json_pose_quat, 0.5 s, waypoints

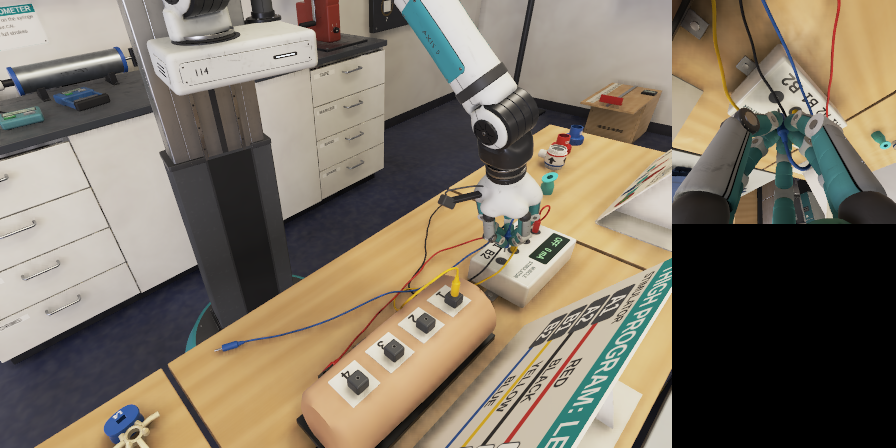R 659 314 119, 0 30 -95, -5 95 30, 10, tips 0 -16 148, 12 -2 148, 6 9 148, -7 9 148, -12 -3 147. Base. Camera 1012 -244 581, -71 40 -58, 52 85 -6
{"arm": {"position": [0.659, 0.314, 0.119], "rotation": [0.004, -0.025, 0.988, 0.152], "gripper": 0.010, "thumb": [0.000, -0.016, 0.148], "index": [0.012, -0.002, 0.148], "middle": [0.006, 0.009, 0.148], "ring": [-0.007, 0.009, 0.148], "little": [-0.012, -0.003, 0.147]}, "base": [0.000, 0.000, 0.000]}

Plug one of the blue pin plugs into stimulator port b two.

{"arm": {"position": [0.659, 0.314, 0.115], "gripper": 0.000, "thumb": [0.000, -0.012, 0.146], "index": [0.003, 0.000, 0.143], "middle": [0.004, 0.005, 0.146], "ring": [-0.004, 0.005, 0.146], "little": [-0.003, -0.001, 0.143]}}
